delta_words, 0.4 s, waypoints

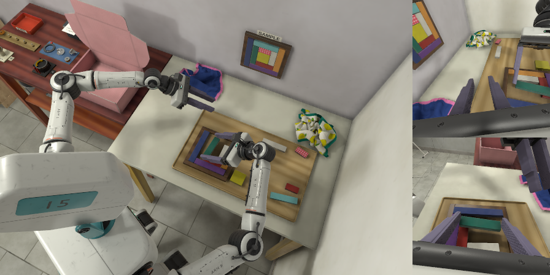R 26 1066 522, -66 63 40, 52 0 86, 102. L 24 1002 678, 84 54 -7, -8 0 -100, 36. Base. Camera 1131, 0 89 47, 100 0 0

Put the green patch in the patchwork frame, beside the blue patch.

R left 24 down 8 away 8 ccw 6 close 6 L tipaway 0 B500500500
